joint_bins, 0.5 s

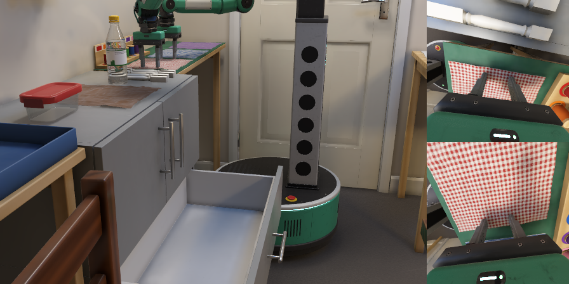R joints 17 -9 -45 75 6 -93 135, 460 87 822, 0 0 -100, 100 0 0, 49. L joints 43 50 -86 96 54 -63 -36, 464 294 820, -1 0 -100, 100 0 -1, 49. Torso joints 848. Base. Camera -172 2040 1127, 21 -92 -32, -98 -22 0

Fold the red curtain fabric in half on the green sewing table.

128 128 128 124 128 132 128 113 127 126 128 125 127 130 127 113 128 128 128 128
